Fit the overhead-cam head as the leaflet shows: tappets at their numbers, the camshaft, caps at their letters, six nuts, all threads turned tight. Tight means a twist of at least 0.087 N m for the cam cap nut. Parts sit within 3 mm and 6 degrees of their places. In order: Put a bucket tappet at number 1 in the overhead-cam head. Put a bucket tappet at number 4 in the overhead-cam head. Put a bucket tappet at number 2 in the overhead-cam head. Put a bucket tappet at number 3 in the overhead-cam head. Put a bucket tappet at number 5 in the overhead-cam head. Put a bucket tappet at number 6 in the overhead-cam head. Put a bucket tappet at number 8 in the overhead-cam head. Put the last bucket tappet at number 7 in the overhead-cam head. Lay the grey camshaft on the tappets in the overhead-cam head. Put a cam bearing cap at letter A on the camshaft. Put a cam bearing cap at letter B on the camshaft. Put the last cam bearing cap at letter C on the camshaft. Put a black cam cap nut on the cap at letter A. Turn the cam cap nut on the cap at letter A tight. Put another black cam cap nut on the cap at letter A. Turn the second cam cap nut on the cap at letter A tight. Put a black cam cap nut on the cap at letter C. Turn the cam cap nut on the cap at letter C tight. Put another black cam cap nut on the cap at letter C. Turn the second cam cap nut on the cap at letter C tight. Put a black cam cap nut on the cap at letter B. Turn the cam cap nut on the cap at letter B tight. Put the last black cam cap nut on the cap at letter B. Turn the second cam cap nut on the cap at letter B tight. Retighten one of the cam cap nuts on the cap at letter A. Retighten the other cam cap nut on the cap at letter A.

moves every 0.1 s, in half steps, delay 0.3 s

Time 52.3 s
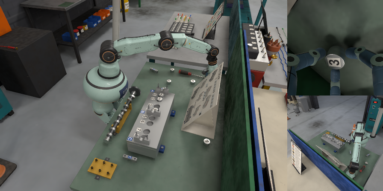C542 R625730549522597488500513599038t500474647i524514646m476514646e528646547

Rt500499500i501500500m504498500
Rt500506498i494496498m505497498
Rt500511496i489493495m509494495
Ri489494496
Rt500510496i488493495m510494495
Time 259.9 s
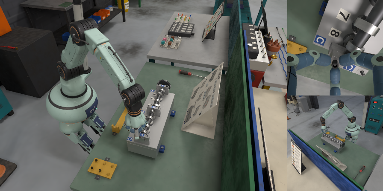C542 R486693397502600500598499482016t500484633i514508633m486508632e432588451

R500500500500384500500
R500500500500380500500
R500500500499380499500t500505500i496498500m504498500
R500500500499382499500
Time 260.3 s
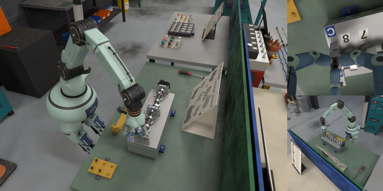C542 R486693397501600500576499565016t500484633i514508633m486508632e432588451

R500500500499388501500t500505500i495497500m504498500
R500500500499432501500t500505500i495497500m504497500
R500500500500484500500t500501499i499499499m501499499
R500500500500546500500t500503497i496497496m505498496
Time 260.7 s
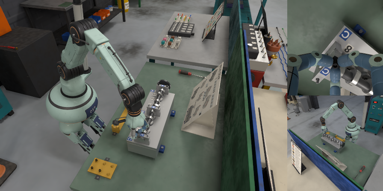C542 R486693397502600500509500600009t500488633i511506633m489506633e432588451

R500502500500594500500t500506494i492495492m509496492
R500500500500616500500t500508494i490494491m511494491
R500498500501620499500i490495492m509494493
R500498500501618499500i490495493
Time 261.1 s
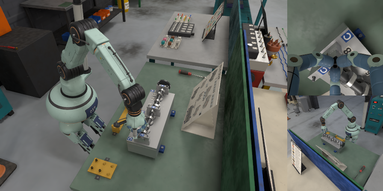C542 R486693397501600500513500599006t500489633i510505633m490506632e432588451

R500498500500620500500
R500498500500618500500
R500498500500620500500
R500498500501618499500
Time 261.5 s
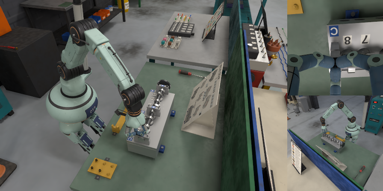C542 R486693397501600500590499543005t500490632i509505632m491506631e432588451

R500498500501618499500
R500498500501618499500
R500498500501618501500
R500498500501618501500
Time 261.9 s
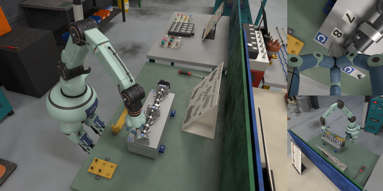C542 R485693397502600500590498456005t500490632i509505632m491506631e432588451

R501498499500620500500
R500498500499618499500
R500498500500618497500
R500498500501620499500
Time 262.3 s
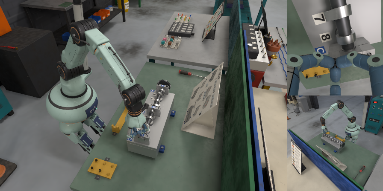C542 R486693397501600500523500403005t500490632i509505632m491505631e432589451

R500498500501618501500
R500498500500618500500
R500498500500618500500
R500496500500620500500
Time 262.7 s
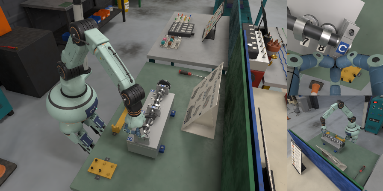C542 R486693397501600500438501421005t500490632i509505632m491505631e432589451

R500498500500620500500t500505497i493496495m507495495
R500498500500620500500t500502499i497499499m502498499
R500498500501610499500t500499500i501500500m499500500
R500498500500570500500t500497500i503502500m497502500
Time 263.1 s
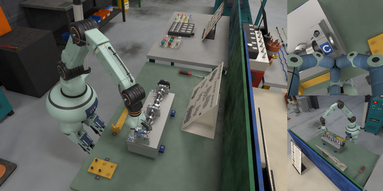C542 R486693397501600500400501498005t500490632i509505632m491505632e432588451

R500498500500516500500t500496499i503502499m497502499
R500500500500454500500
R500500500500406500500t500498500
R500500500500384500500i501501500
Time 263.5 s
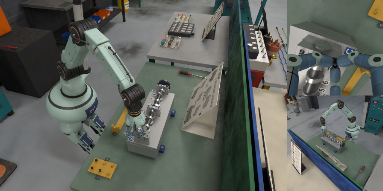C542 R486693397501600500412501547011t500487632i512507632m488507632e432588451

R500500500500380500500m499500501
R500500500497382500500i501500501
R500500500499382499500
R500500500500382500500t500499500
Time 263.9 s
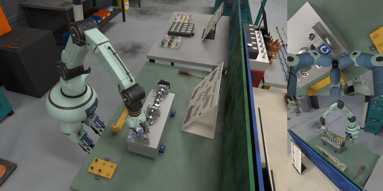C542 R486693397501600500404501471014t500485632i513508632m487508632e432588451

R500502500500380500500
R500500500499382501500
R500500500499380501500
R500500500500382500500
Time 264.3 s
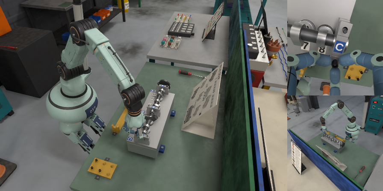C542 R486693397502600500462501408016t500484632i514508633m486508632e432588451

R500500500500382500500
R500500500500380500500
R500500500500382500500
R500500500499380501500
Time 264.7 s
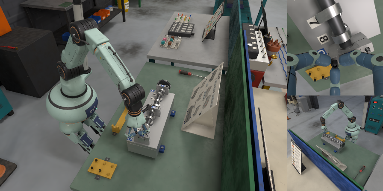C542 R486693397501600500548499413016t500484632i514508633m486508632e432588451

R500500500499382501500
R500500500500382500500
R500500500500382500500
R500500500500380500500
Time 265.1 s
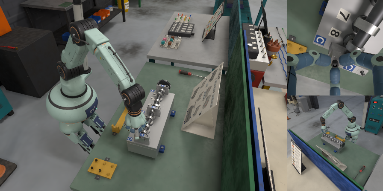C542 R486693397501600500598499483016t500484632i514508633m486508632e432588451

R500500500499380501500
R500500500497382500500
R500500500500382500500t500505500i495498500m504498500
R500500500500382500500
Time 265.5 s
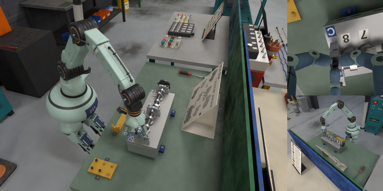C542 R486693397501600500582499557016t500484632i514508633m486508632e432588451

R500500500500390500500i495498500m504498500
R500500500500432500500t500504500i500500499m504498500
R500500500t500501499i497498497m503499498
Rt500504497i493495494m506497495
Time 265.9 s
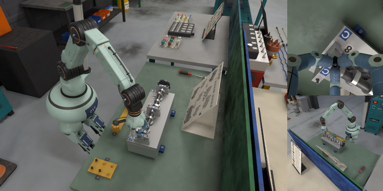C542 R486693397501600500499500600009t500488633i510507633m489506633e432588451

Rt500504496i492494494m507496494
R500500500499508499500i493495495
R500498500500548500500i494496496
R500498500500594500500
